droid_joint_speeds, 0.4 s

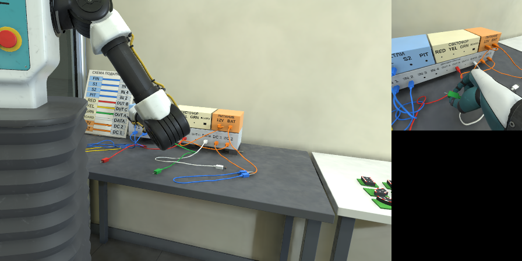R joints -20 34 115 -10 -59 109, 407 -415 110, 57 19 -80, 31 -95 0, 4, tips 17 32 124, 16 58 126, 7 45 62, -10 43 56, -22 42 51. Torso joints 417. Base. Camera -746 -254 395, 94 -26 -23, -25 -97 6

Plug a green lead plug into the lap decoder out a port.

[0.16, -0.19, -0.07, -0.17, -0.22, 0.06, 1.00, 0.000, 0.000, 0.000, 0.000, 0.000, 0.000, 0.000, 0.000, 0.000, 0.000, 0.000, 0.000, 0.000, 0.000, 0.000, 0.000, 0.000, 0.000, 0.000]
